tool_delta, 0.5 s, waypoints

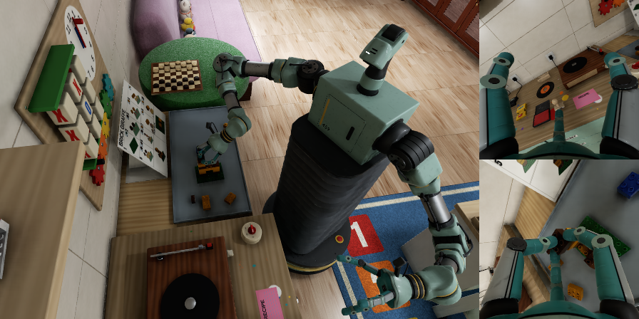R -133 996 751, -67 72 -15, 70 69 16, 19, tips 0 -12 140, 20 4 143, -20 3 143. L 314 790 168, -100 7 -5, -5 -3 100, 142, tips 0 82 147, 71 -41 147, -71 -41 147. Base. Camera 1138, 3 80 60, 100 -3 0

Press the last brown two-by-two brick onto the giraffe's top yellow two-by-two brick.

R501506507498501499485t500512492i468490480m532489479 L500500500500500500500 B500500500
